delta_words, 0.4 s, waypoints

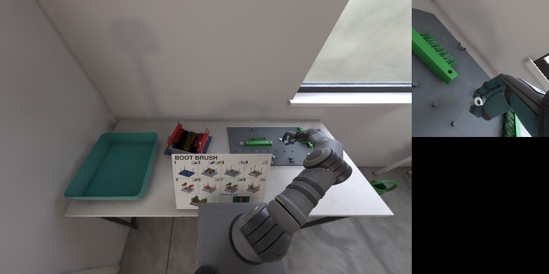R 505 687 535, 0 100 0, -3 0 100, 13, tips 13 25 104, 20 49 106, 5 52 105. Base. Head 0 50. Camera 749, 0 77 64, 100 0 0

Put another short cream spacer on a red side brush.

R left 103 up 46 near 11 ccw 15 close 13t501508498i500495499m500496499 B500500500
